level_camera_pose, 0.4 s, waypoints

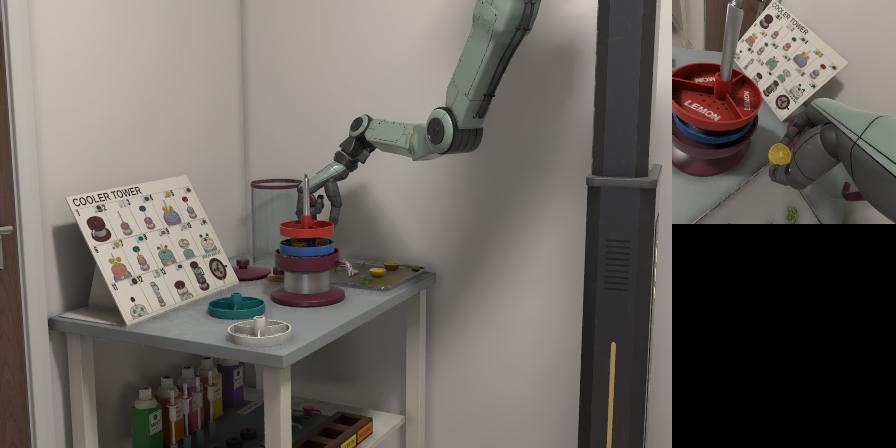R -48 405 2261, 0 100 -9, -100 0 -1, 21, tips 20 27 149, 20 82 150, 8 53 80, -14 50 71. Camera 548, 0 17 98, 100 1 0
R488601815500600491400500499021t500500500i500500500m500500500r500500500

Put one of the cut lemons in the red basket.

R479584799504599490409500458006t501506499i500495499
